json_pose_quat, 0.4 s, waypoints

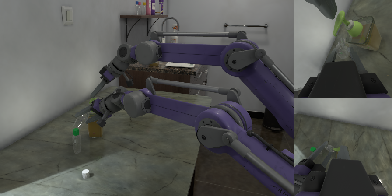R 746 -321 197, 67 7 -74, 10 -99 0, 0. L 761 -251 113, 85 -14 -51, -50 -53 -69, 42. Camera 219 523 524, 30 -89 -33, -95 -32 1
{"right": {"position": [0.746, -0.321, 0.197], "rotation": [0.017, -0.932, -0.048, -0.359], "gripper": 0.000}, "left": {"position": [0.761, -0.251, 0.113], "rotation": [0.183, -0.744, 0.448, -0.461], "gripper": 0.042}}

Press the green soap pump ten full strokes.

{"right": {"position": [0.746, -0.321, 0.193]}, "left": {"position": [0.760, -0.256, 0.112], "gripper": 0.036}}
